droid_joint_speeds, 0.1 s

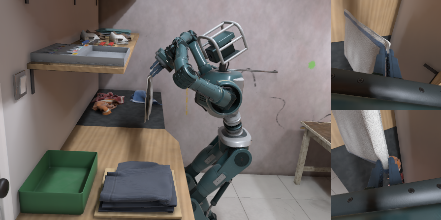R joints 151 32 -108 118 -78 76 -9, 416 -91 1173, 67 1 -75, 75 1 67, 12. L joints 119 35 -71 118 86 -100 -9, 418 91 1180, 66 -8 -74, 75 0 67, 5. Torso joints 328. Base. Camera 423 1734 1516, -5 -95 -31, -100 3 6

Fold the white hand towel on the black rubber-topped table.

[0.01, 0.02, 0.00, 0.02, 0.00, 0.00, 0.00, 0.94, 0.01, -0.02, 0.00, -0.01, 0.00, -0.01, 0.01, 1.00, 0.000, 0.013, 0.138, -0.01]
